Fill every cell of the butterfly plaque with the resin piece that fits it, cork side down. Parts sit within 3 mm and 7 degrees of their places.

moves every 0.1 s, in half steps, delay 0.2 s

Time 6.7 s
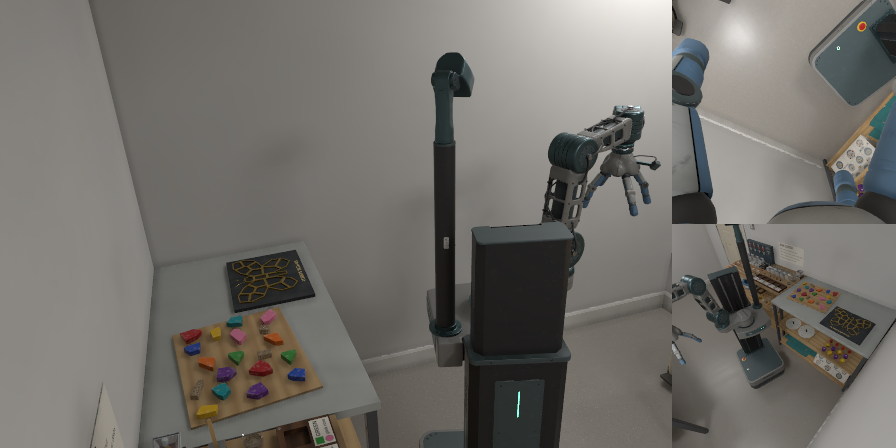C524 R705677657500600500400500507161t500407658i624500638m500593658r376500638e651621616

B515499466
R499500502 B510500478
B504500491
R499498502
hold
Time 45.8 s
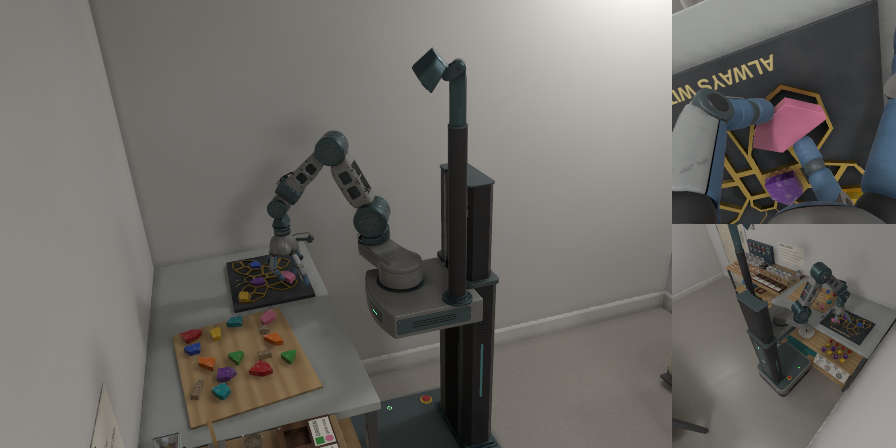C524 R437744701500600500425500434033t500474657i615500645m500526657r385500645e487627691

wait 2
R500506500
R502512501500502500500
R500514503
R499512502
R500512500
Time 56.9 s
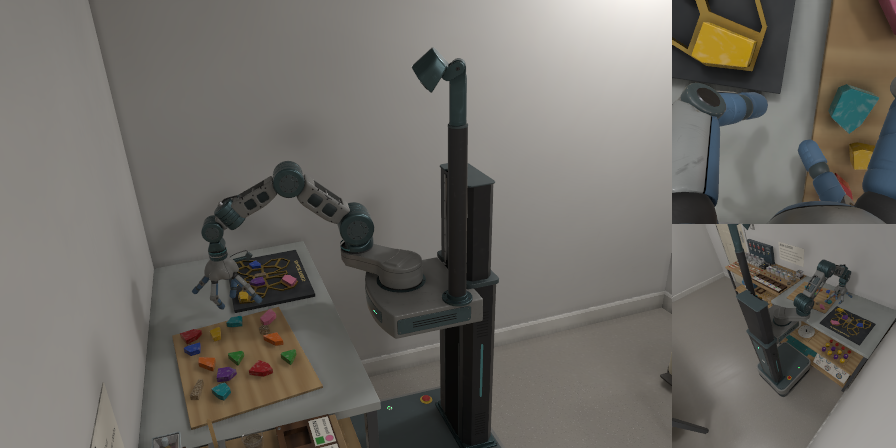C524 R387741652500600500475500403048t500467658i624500638m500534658r376500638e450645661

R456500381499442502500
R459500384499444502500
R461502396500448500500
R467508410500456500500
R478516438499470502500
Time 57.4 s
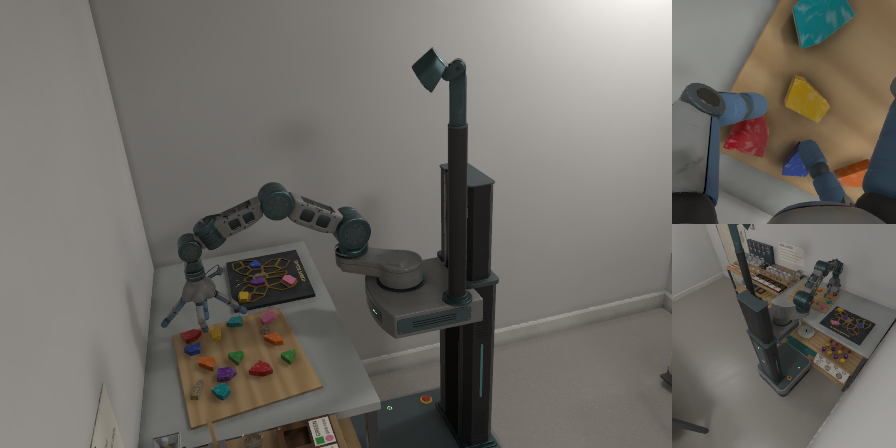C524 R376741621501600500528500404048t500467658i624500638m500534658r376500638e440656641

R486520461500482503500
R490518478500488503500
R493512483499492502500
R497504492
R498500499500500500500
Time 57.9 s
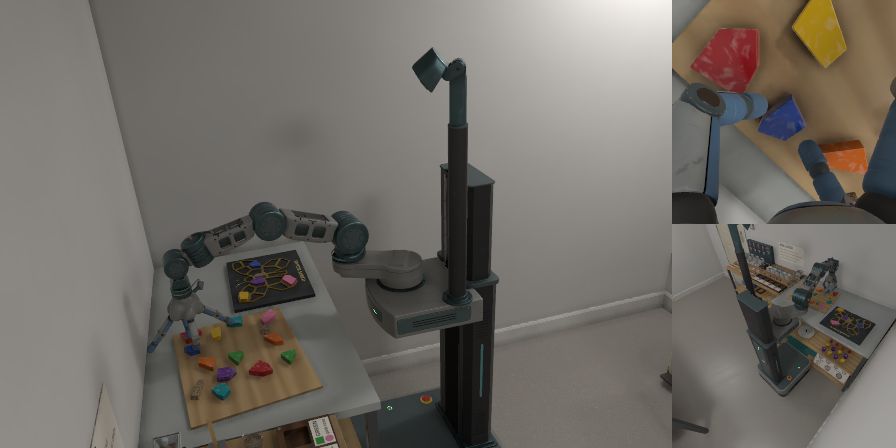C524 R371745607500600500550500413048t500467658i624500638m500534658r376500638e436663633

hold
hold
R502512501t500505500m500494500
R502524501
R500524500t500505500m500494500
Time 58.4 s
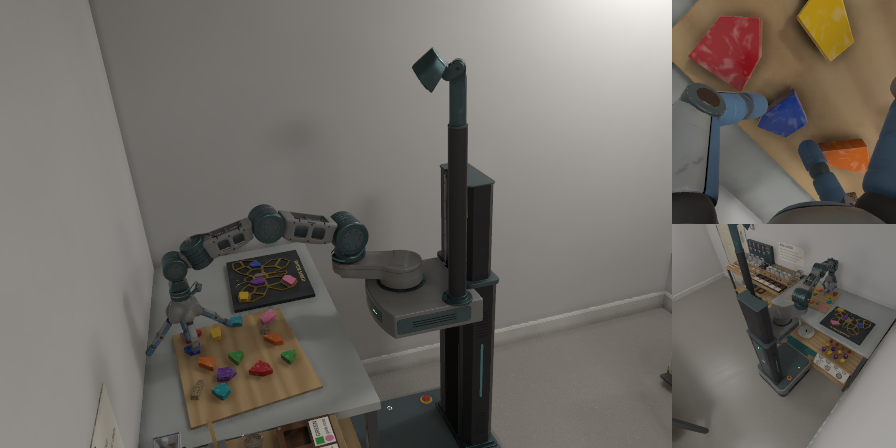C524 R371745607500600500550500413048t500467658i624500638m500533658r376500638e436664633

R500514500t500505500m500494500
R500506500t500505500m500494500
Rt500503500m500497500
R500502500t500502499i498500502m500496498r501500501
R501500498i495500504r503500502
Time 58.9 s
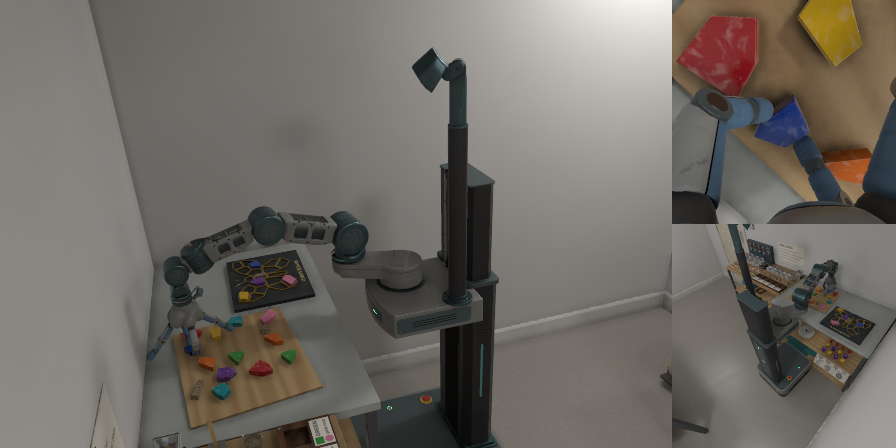C524 R371750607500600500550500413033t500474658i624500638m500526659r376500638e436665633

R501486498i494500505r504500503
R502470504500502500500i494500505r504500504
R510462519500514500500r505500504
R518462540500528500500i496500503r505500504
R531468565500544500500
R541476581500558500500e538448566
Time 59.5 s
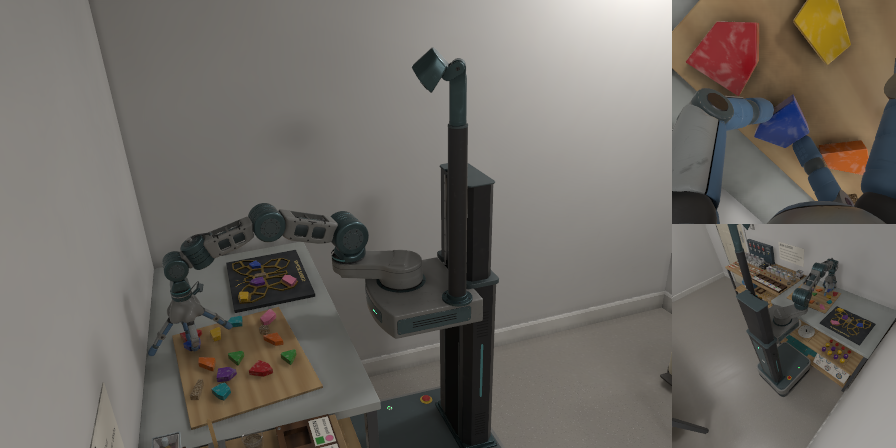C524 R372744609500600500544500410033t500473658i617500644m500526658r382500643e438659636

R549488596500568500500
R552496604498574499500
R553498606498576499500r501500501
R555498607500576497500
R555500607500576497500
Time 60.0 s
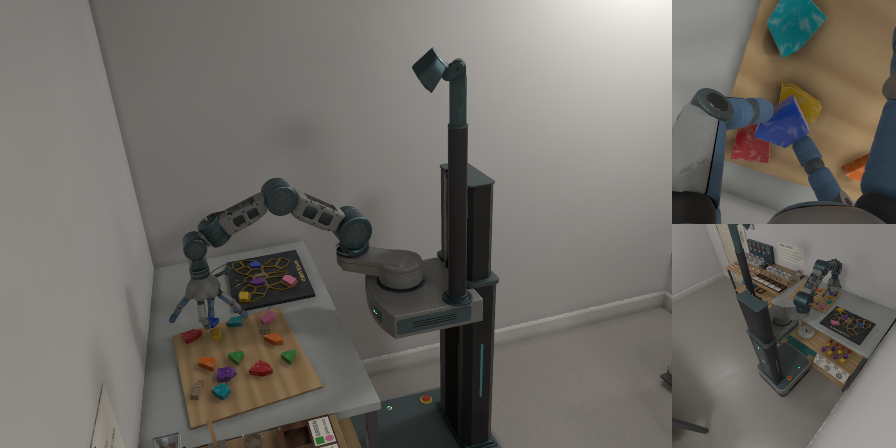C524 R385740636499600500480500402033t500473658i614500646m500526658r385500645e449645654

R553500606500576497500
R553500606501576498500
R555498607500576500500
R555498607500576500500
R553500606501576498500
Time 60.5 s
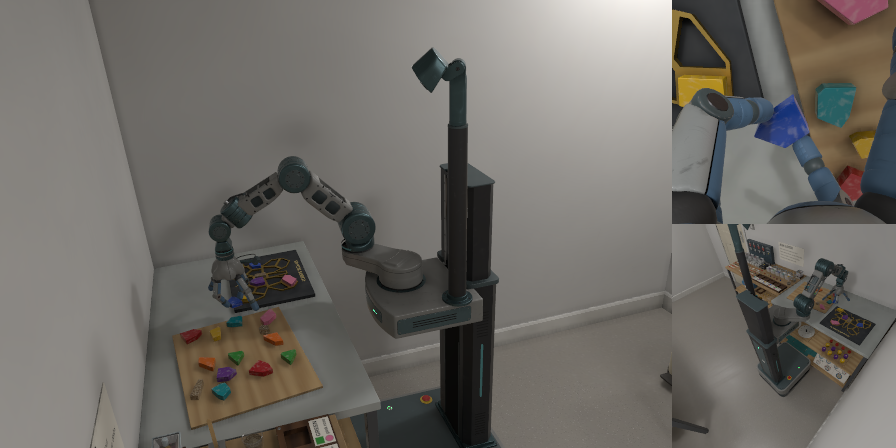C524 R398740661500600500426500433033t500473658i614500646m500526658r385500646e460636671

R546502593501568498500
R539504577498556499500
R528512556500540500500
R518520537501524498500
R510518519501514498500
